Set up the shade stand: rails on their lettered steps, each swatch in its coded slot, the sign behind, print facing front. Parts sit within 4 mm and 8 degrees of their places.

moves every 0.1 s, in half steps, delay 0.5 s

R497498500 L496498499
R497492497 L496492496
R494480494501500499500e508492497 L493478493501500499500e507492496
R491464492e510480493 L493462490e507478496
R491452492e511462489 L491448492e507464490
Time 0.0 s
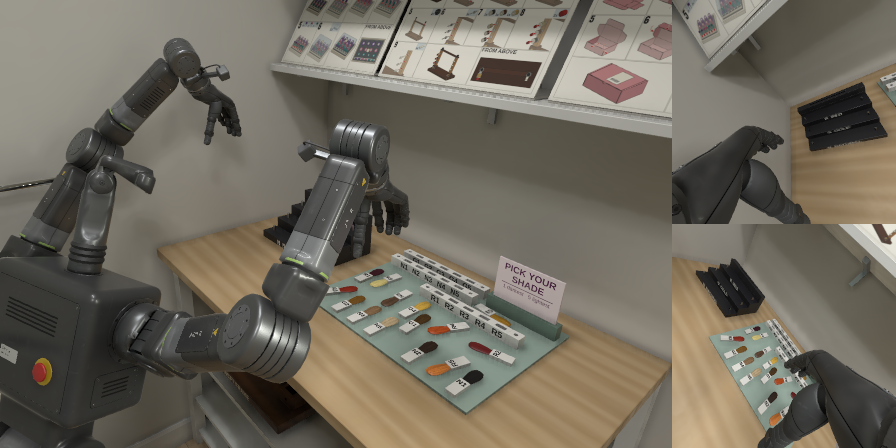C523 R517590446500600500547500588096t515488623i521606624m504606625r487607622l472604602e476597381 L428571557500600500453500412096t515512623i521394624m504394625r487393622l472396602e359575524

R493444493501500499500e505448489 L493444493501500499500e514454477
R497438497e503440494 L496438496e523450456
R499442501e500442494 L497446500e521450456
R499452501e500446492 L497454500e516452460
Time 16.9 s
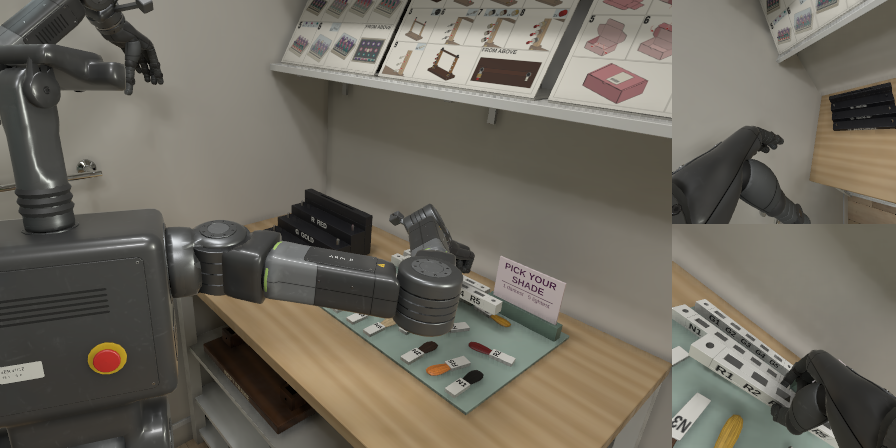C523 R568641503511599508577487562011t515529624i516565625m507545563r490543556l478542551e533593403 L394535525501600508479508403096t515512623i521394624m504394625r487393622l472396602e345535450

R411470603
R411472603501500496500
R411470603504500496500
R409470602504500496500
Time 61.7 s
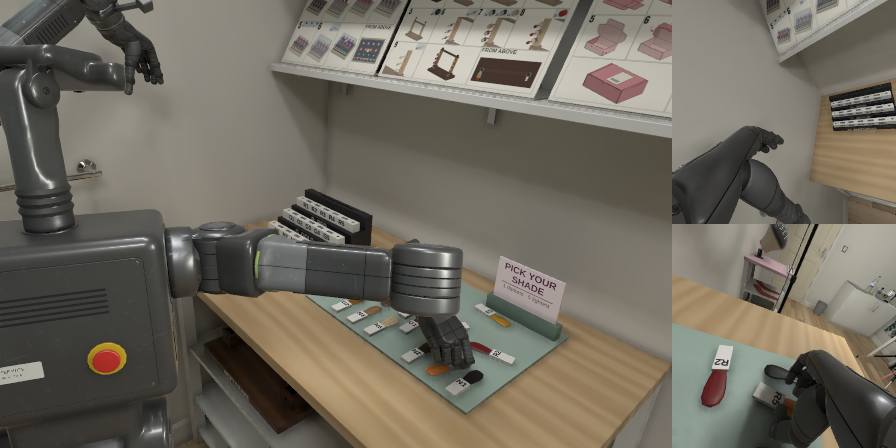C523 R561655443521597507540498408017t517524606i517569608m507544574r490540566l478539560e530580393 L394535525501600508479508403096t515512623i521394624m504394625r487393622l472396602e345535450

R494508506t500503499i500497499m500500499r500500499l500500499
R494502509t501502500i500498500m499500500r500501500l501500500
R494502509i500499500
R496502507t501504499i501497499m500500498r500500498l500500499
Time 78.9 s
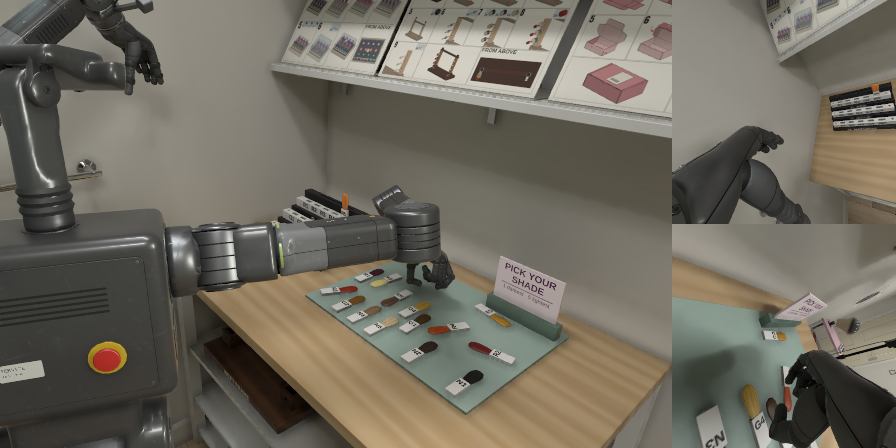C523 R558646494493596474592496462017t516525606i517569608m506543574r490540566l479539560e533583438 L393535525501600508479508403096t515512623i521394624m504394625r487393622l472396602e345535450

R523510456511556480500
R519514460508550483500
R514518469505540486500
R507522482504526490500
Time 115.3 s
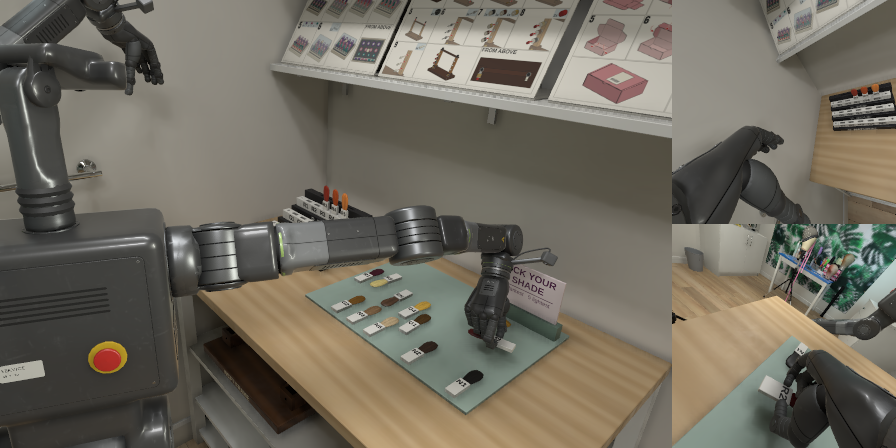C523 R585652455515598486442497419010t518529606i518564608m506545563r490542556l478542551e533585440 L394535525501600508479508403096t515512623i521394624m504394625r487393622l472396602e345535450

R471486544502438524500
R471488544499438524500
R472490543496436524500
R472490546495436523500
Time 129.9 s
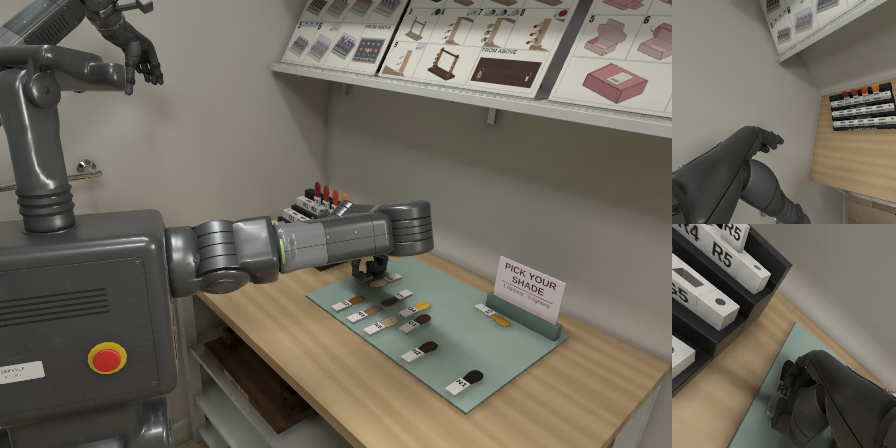C523 R523659532497600497577504564006t518532606i518561608m506544574r490540566l478539560e531584446 L393535525501600508479508403096t515512623i521394624m504394625r487393622l472396602e345536450

hold
hold
Ri500501500
R500498500
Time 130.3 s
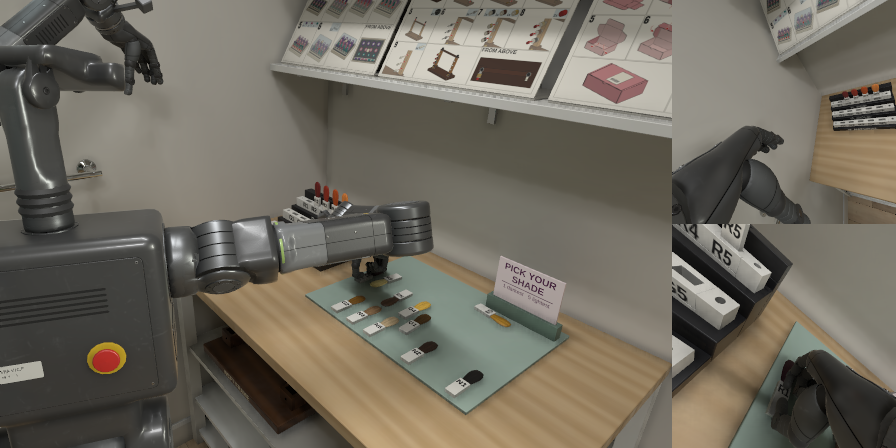C523 R524659532498600498577503564005t518532606i518561607m506544574r490540566l478539560e531584446 L393535525501600508479508403096t515512623i521394624m504394625r487393622l472396602e345536450

R504500507
R509500514
R509500517
R506500514
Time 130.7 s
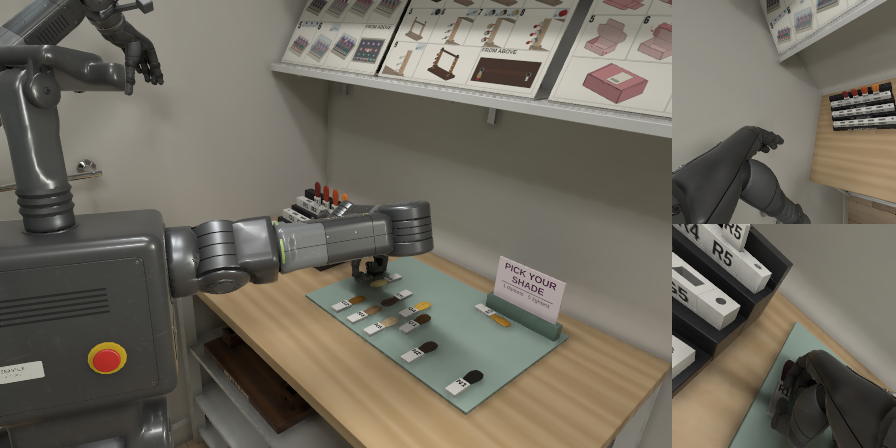C523 R524659533497600498577504564006t518532606i518561608m506544574r490540566l478539560e531584446 L393535525501600508479508403096t515512623i521394624m504394625r487393622l472396602e345536450

R502500507
hold
hold
Ri499501502
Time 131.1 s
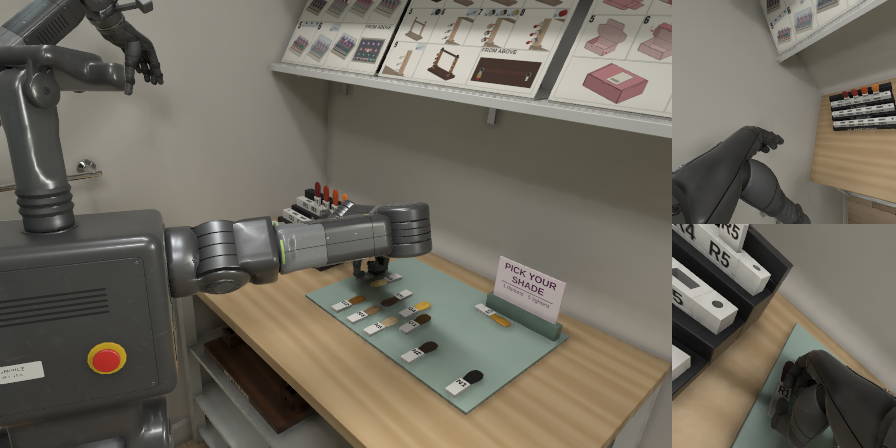C523 R525659534498600498577503564006t518532606i518561607m506544574r490540566l478539560e531585447 L393535525501600508479508403096t515512623i521394624m504394625r487393622l472396602e345536450

hold
R499498499i499502502
R499494499
R499486499
R499478499
R499474499i500500499
R499474499503500500500i500499499
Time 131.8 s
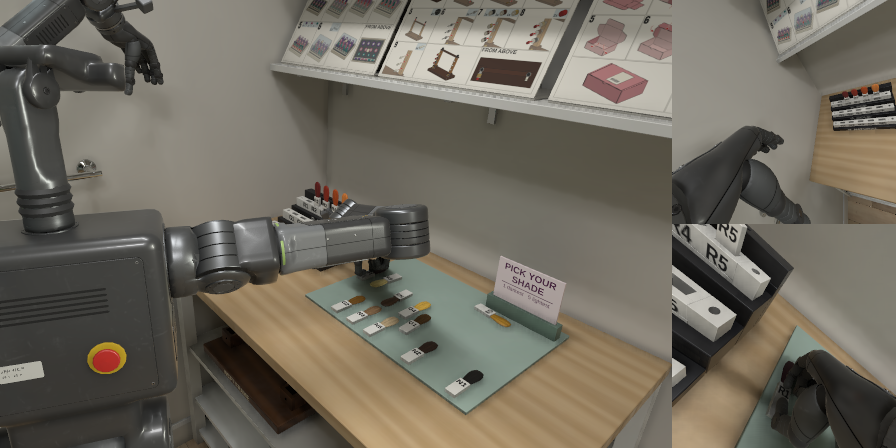C523 R526659536498600498577503564005t518532606i518561607m506544574r490540566l478539560e530587448 L393535525501600508479508403096t515512623i521394624m504394625r487393622l472396602e345536450

R499482499
hold
hold
hold
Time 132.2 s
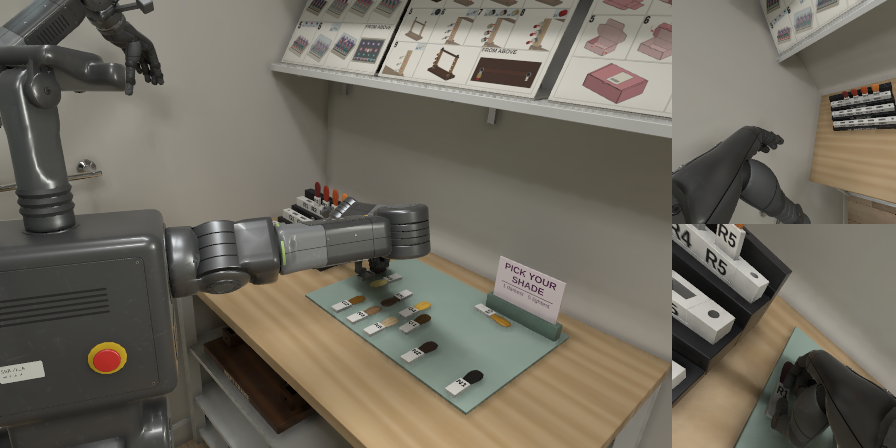C523 R526657536498600497577504564006t518532606i518563609m506544574r490540566l478539560e530586448 L394536525501600508479508403096t515512623i521394624m504394625r487393622l472396602e345536450

R499492499500492500500
R499488499501482501500
R499484499504466501500
R500486497507452504500t500497500i500503500
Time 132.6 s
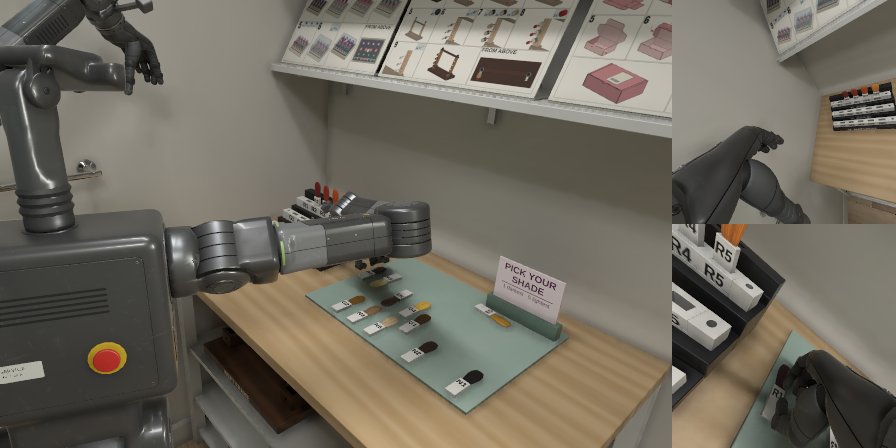C523 R526654536498600499577503564006t518532606i518562608m506544574r490540566l478539560e531585447 L393535525501600508479508403096t515512623i521394624m504394625r487393622l472396602e345536450

R501488499507440507500t499493500i499507500
R503490500506436508500
R501490501506436508500
R501490501506440508500
R503490503504444507500
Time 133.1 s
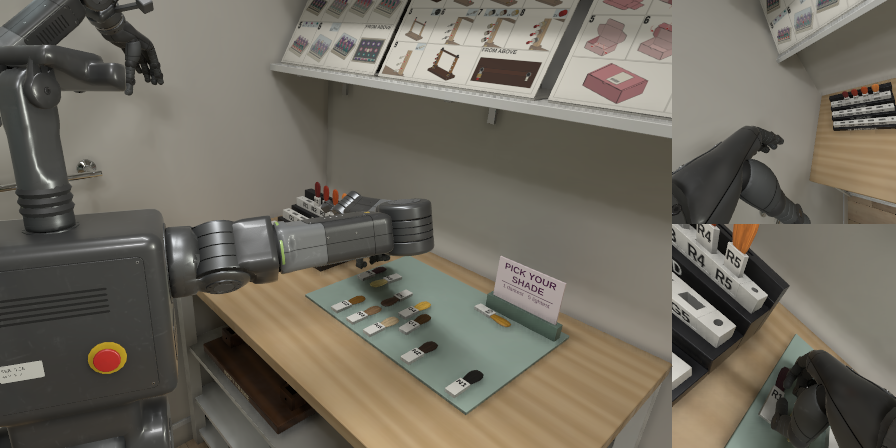C523 R525653537497600499569503572006t518532606i518562608m506544574r490540566l478539560e531583445 L393535525501600508479508403096t515512623i521394624m504394625r487393622l472396602e345536450

R503492503504444507500
R501496501503442508500
R501500501502436510500
R497504503502434510500
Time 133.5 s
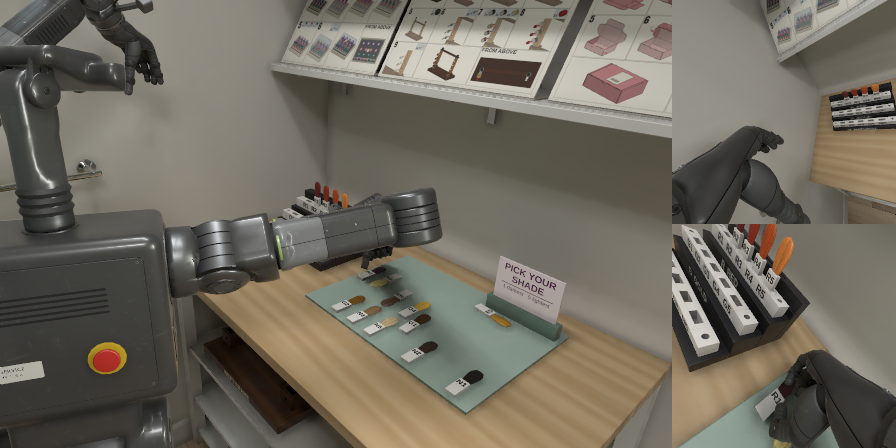C523 R526652537492600500533502594016t517525606i517569608m506544574r490540566l478539560e532576440 L393535525501600508479508403096t515512623i521394624m504394625r487393622l472396602e345536450

R496504501502432510500
R496506501500438508500
R499504501499448507500
R497508500497458506500
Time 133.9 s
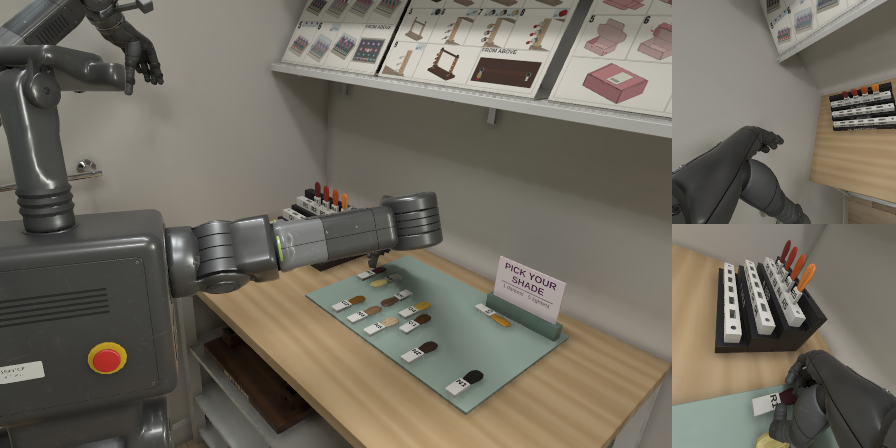C523 R527651537487599498495501600017t517525606i517569608m506544574r490540566l478539560e532579440 L393535525501600508479508403096t515512623i521394624m504394625r487393622l472396602e345536450

R497510497499474504500
R497514497
R499508496500498500500
hold
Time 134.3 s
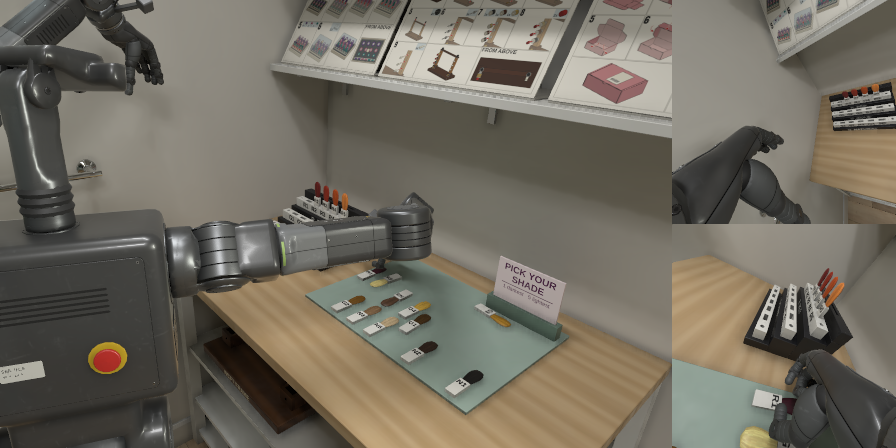C523 R526652538482598492452499588017t517525606i517569608m506544574r490540566l478539560e530588449 L394535525501600508479508403096t515512623i521394624m504394625r487393622l472396602e345536450

hold
hold
R500508494
R500518494
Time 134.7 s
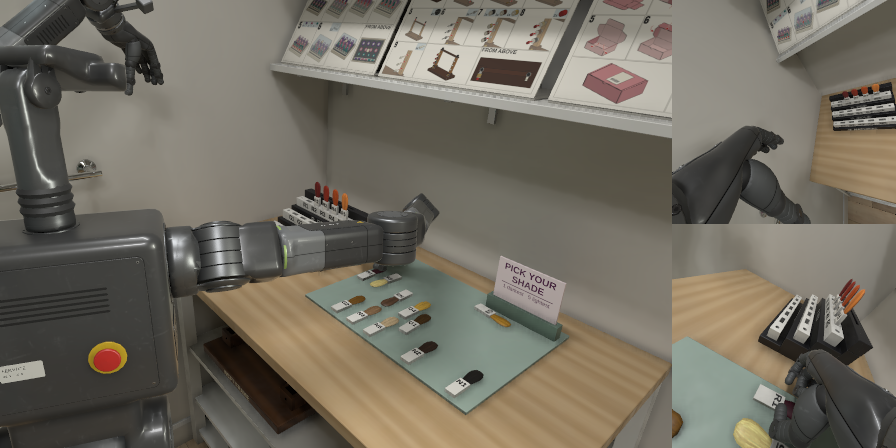C523 R526654538481597487436497577017t517525606i517569608m506544574r490540566l478539560e527594457 L393536525501600508479508403096t515512623i521394624m504394625r487393622l472396602e345536450

R500522494
R497518497t500502500i500498500
R494512500i500497499l501500499
R492504506l501500500
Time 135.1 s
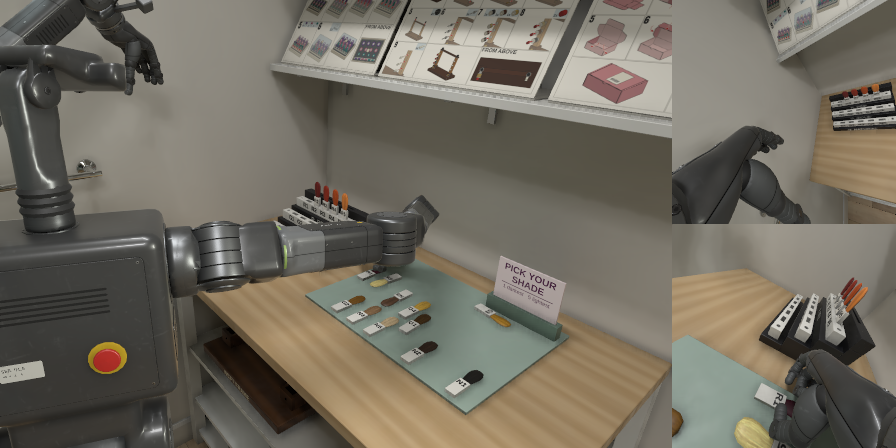C523 R526655538481597487436498577017t517525606i517569608m506544574r490540566l478539560e527594457 L393535525501600508479508403096t515512623i521394624m504394625r487393622l472396602e345536450

R490502507i500498499
R492500506t501504499i501496499m500500498r500501498l500500498
R496500501t501500500i500499500m500499500r500501500l499500500
Ri500501501r500500501l500500501
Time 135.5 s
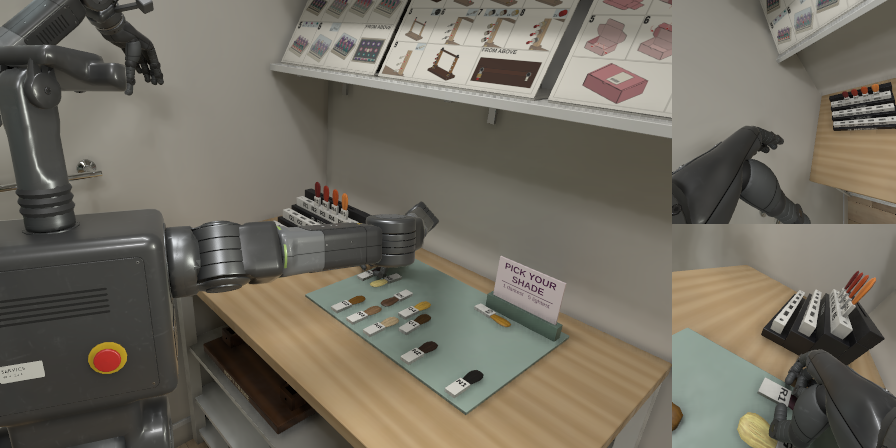C523 R526660537481597487436498577015t517526606i517568608m506544574r490540566l478539560e526595457 L393535525501600508479508403096t515512623i521394624m504394625r487393622l472396602e345536450

Rm500500501r500500501l500500501
Rt500502500
Rt500505500
R497496497
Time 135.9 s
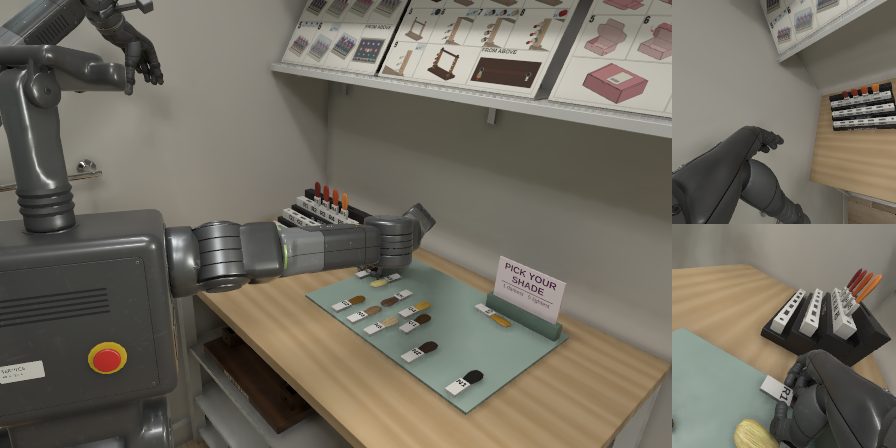C523 R525661539481597487436498577011t517528606i518565607m506544573r490540565l479539559e525597459 L393535525501600508479508403096t515512623i521394624m504394625r487393622l472396602e345536450

Rt500502500i500499500
Rt500500499i501496498m500500499r500500499
Rt500503498i501493497m500500497r500500497l501500497
Rt500505497i501492497
R500492497i501494498m500500497r500500497
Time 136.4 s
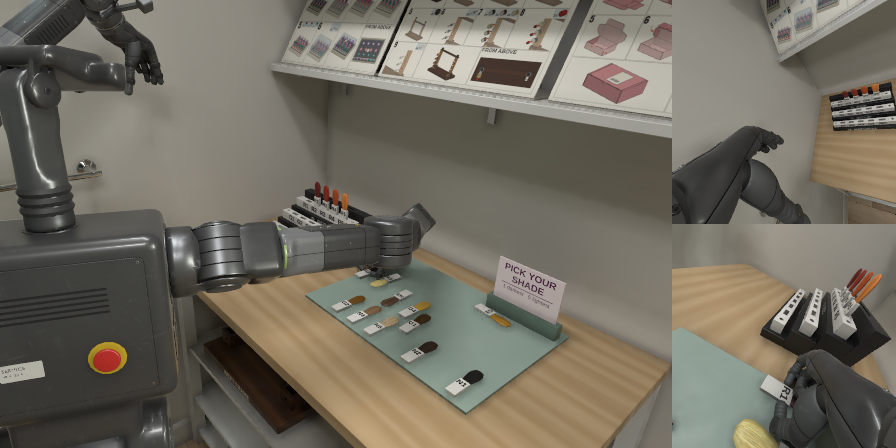C523 R525661539481597487436498577011t518529606i518566608m506544574r490541566l478539560e525597459 L393535525501600508479508403096t515512623i521394624m504394625r487393622l472396602e345536450

R499486499t501507497i501494498m500500497r500500497l501500498
R499478499m500500497r500500497l501500498
R497474497m500500497r500500497l500500498
R499472496t501507497m500500497r500500497l500500498
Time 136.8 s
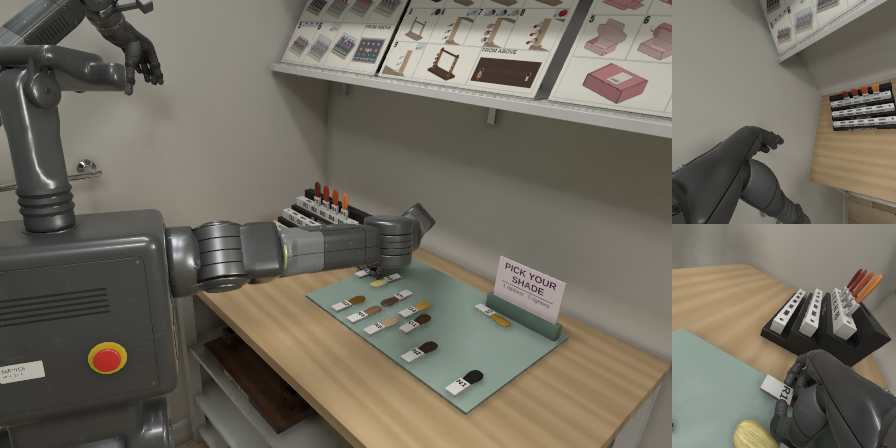C523 R525661539481597487436498577010t517529606i518565607m506544573r490541565l479539559e525597459 L393535525501600508479508403096t515512623i521394624m504394625r487393622l472396602e345536450

R497474497
Rm500500497r500501497l500501498
R499492499
hold
